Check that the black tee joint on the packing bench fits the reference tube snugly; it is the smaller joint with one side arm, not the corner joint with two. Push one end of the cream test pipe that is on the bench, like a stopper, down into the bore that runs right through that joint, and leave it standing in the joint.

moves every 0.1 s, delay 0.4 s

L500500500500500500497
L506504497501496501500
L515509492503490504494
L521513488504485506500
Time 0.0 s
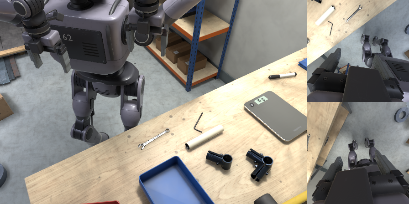C547 R418625408500600500403500524094e352582436 L495612411500600499403500524094e545574461

L523515486504483506500
L522515486504483505497
L522515487505483506494e510515499
L522515487505483506500
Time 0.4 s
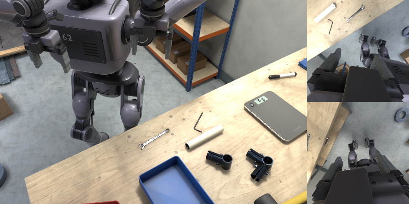C547 R418625408500600500403500524094e352582436 L500615408494600503401494510088e549579460

L521514488504483506497
L519514488504483505500
L518514488505483505497
L518515488505483506500
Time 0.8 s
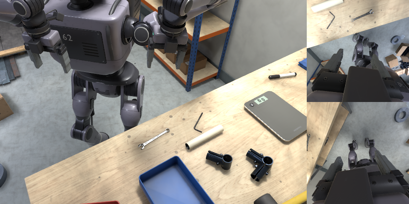C547 R418625408500600500403500524094e352582436 L510622402483598507403485484082e554586459

L517515489504484506497e505508502
L517515489504483506500
L516514489504483506497
L515514490505483506500
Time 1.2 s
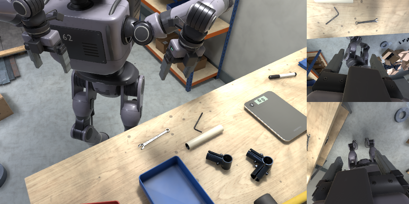C547 R418625408500600500403500524094e352582436 L518628397472596508412478458076e557592459

L514514490505483505497
L514514490505483505500
L513514490504483506497
L512514491504483506500
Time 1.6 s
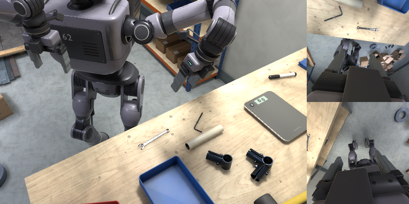C547 R418625408500600500403500524094e352581436 L526635392460592506431474433067e559595459

L512514491504483506497
L511514491505483506500
L510514492505483506497
L509514492504483506500
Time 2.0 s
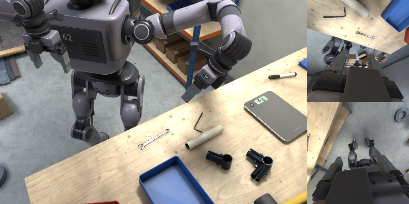C547 R418625408500600500403500524094e352581436 L531641388452588501449474418064e560598459

L510514492504483506500
L509514493505483506500
L508514493505483506500
L507514493504483505500
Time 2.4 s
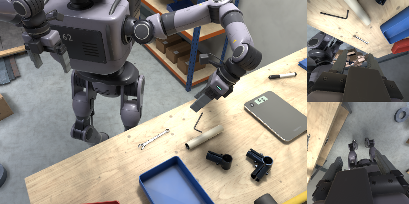C547 R418625408500600500403500524094e352581436 L537648384444582492478476405058e561599460

L507514494504483505500
L506514495504483506500
L506515495505483506500
L505515495505483506500
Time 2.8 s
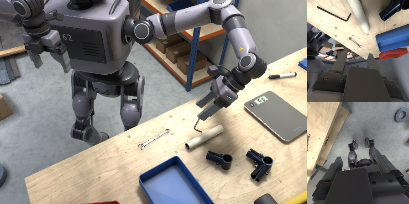C547 R418625408500600500403500524094e352581436 L540654381440578483505483402058e561600461

L504514495505483506500
L504513495504483506500
L503514496504483506500
L502516498503488505500
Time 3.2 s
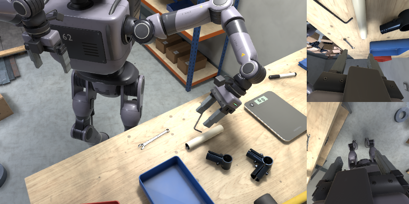C547 R418625408500600500403500524094e352581436 L543660379438574473532492406058e561600462

L502518499502494502500
L501515499
hold
hold
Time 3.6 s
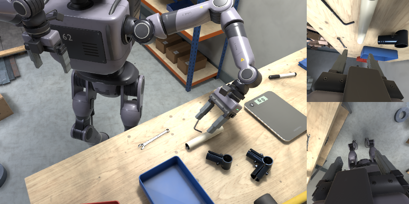C547 R418625408500600500403500524094e352581436 L544666378439571464550499414058e562601463

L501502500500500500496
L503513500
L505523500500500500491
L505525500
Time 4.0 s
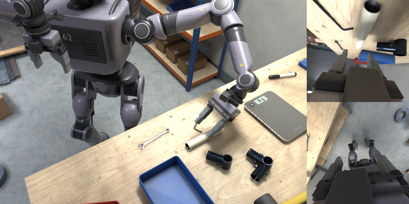C547 R418625408500600500403500524094e352581436 L544670377440571463552500414058e562602462

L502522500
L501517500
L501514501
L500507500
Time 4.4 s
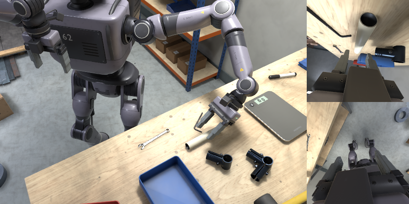C547 R418625408500600500403500524094e352581436 L546678377439571464552500414049e563606460

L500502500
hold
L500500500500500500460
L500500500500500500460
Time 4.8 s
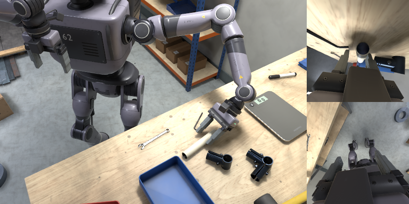C547 R418625408500600500403500524094e352581436 L546684377440571464552500414049e564608458

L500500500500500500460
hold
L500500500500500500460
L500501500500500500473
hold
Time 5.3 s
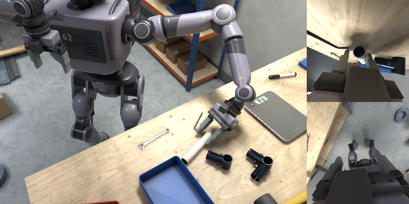C547 R418625408500600500403500524094e352581436 L546684377440571464552500414034e564608458

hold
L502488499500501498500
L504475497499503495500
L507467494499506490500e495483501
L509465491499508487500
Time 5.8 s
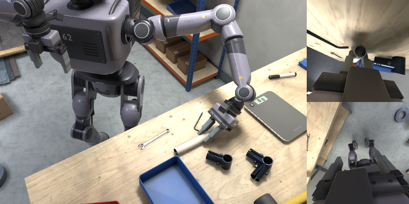C547 R418625408500600500403500524094e352581436 L546683378440571464551500414027e564608458

L511466489499510485500
L513467488498510485500
L513470488498510485500
L513472487498510485500
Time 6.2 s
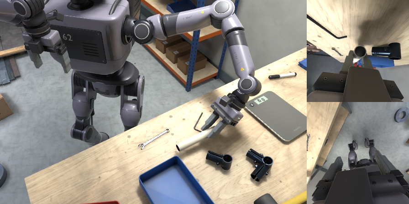C547 R418625408500600500403500524094e352582436 L549671375447578467544493411027e562602458

L513474487498510484500
L513476487498510485500
L513477487498510485500
L512479487498509485500e491485486
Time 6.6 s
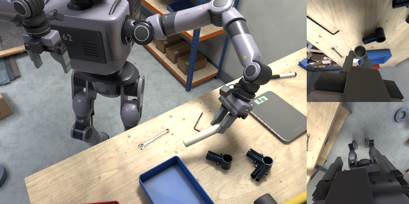C547 R418625408500600500403500524094e352582436 L554657370462588473526482405027e560599455

L511480488498510484500
L511482488498510484500
L511485488498510485500
L510487488498510485500
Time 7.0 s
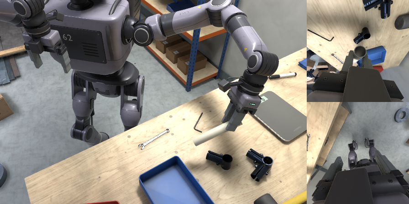C547 R418625408500600500403500524094e352581436 L561646363482595475505476403027e557595449

L508488489498510484500
L507490490498509484500
L506493491498510485500
L505495491499510485500
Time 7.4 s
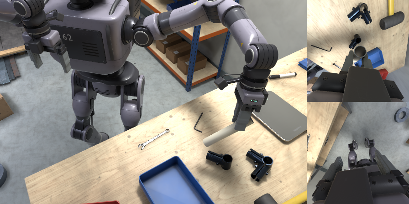C547 R418625408500600500403500524094e352581436 L565641359498597475486475404027e553589444

L503497492499510484500
L500499493498510484500
L499500494498510485500
L498502495498510485500
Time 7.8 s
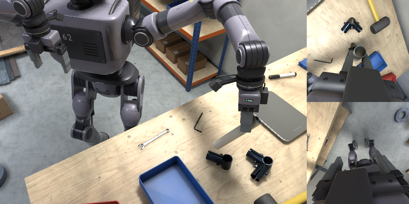C547 R418625408500600500403500524094e352581436 L567637355517594472466478408027e549584442

L495505496498510484500
L493507497499509485500
L495511498499506490500
L499513499499504494500
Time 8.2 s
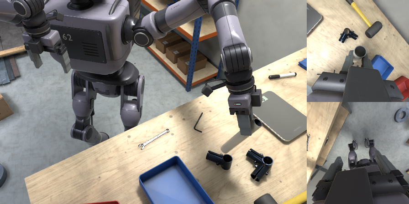C547 R418625408500600500403500524094e352581436 L566638351536586464446488417027e547580443

L501510500
L500503500
hold
hold
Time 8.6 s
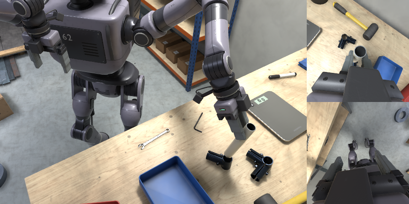C547 R418625408500600500403500524094e352581436 L565643351545580459438495422027e544578442

L498503499501500500500
L496506499
L497506499
L499504499500500499500
L502502499
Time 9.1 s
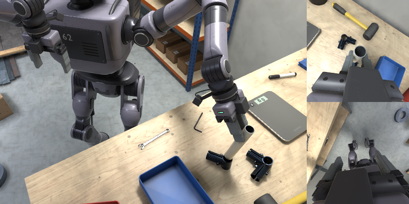C547 R418625408500600500403500524094e352581436 L564644350544580460438495422027e544578441

L503501498
L500501500498500497500
L495502503496500493500e495494501
L491503506495500490500e496495502
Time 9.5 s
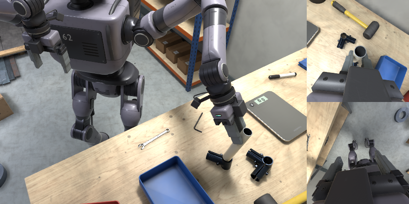C547 R418625408500600500403500524094e352581436 L564646350545580460438496422027e544578440

L489504507494500489500e498499501
L490505506494500489500e500501498
L491504504495500491500e500502497
hold
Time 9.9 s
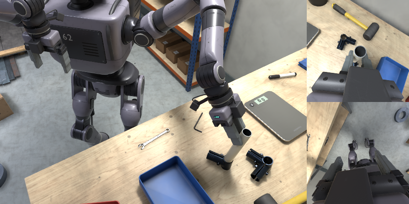C547 R418625408500600500403500524094e352581436 L563647351550575457438498422027e542577440

L499501501
hold
hold
L500505500
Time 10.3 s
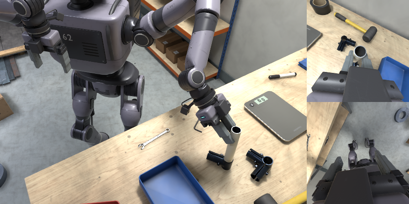C547 R418626408500600500403500524094e352582436 L559649353560564452437500422027e542577440

L500511500
L501515499
L501514499
L501512500
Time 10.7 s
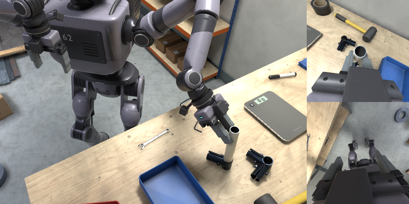C547 R418625408500600500403500524094e352582436 L559649353560564452437500422027e542577439

L500510500
L500508500
L500505500
hold
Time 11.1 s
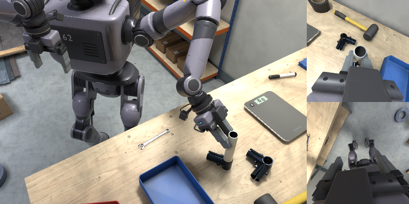C547 R418625408500600500403500524094e352582436 L559656353560564452437500422027e544580437

L500502500500500500500
hold
hold
L500501500500500500530
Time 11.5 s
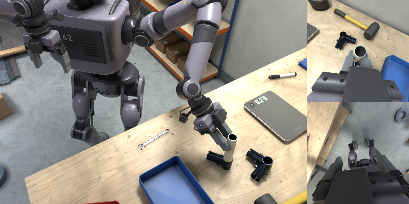C547 R418625408500600500403500524094e352582436 L559658353560563452437500422027e544581436

L499499501
L493492506
L486483512
L479473517e502491519
L476470519e505494522
L476468519e506497522
L477465519501499500500e504496521
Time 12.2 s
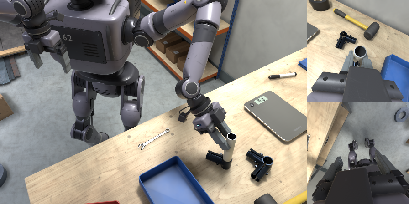C547 R418625408500600500403500524094e352582436 L556654355560563452437500422054e543578438

L479464517e506500518
L482464515e502498516
L486469512e498495513
L490474508e499496509
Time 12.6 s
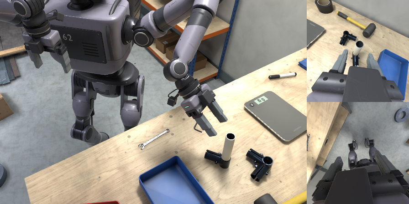C547 R418625408500600500403500524094e352582436 L547642362560563452437500422057e545576448

L495485504e502500504
hold
L500500500
hold
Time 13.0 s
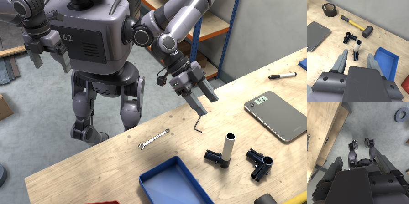C547 R418625408500600500403500524094e352582436 L540627369561563452438501422057e545575454

hold
hold
hold
hold
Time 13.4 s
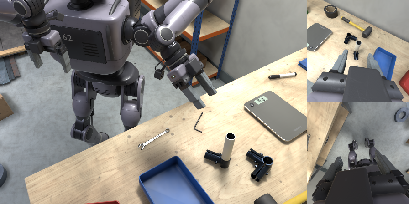C547 R418625408500600500403500524094e352582436 L539625369561564453438501422057e546576454

hold
hold
hold
hold
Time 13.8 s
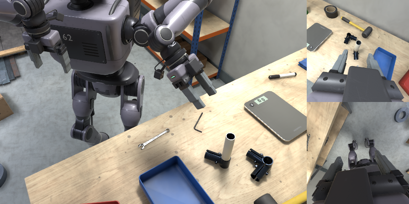C547 R418625408500600500403500524094e352582436 L539625369561563453438501421057e546576454

hold
hold
hold
hold
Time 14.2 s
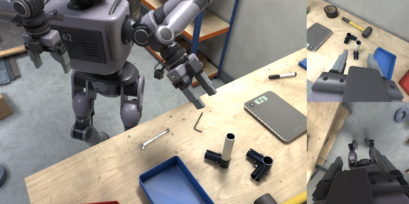C547 R418625408500600500403500524094e352582436 L539625369561564453438501421057e546576454

done
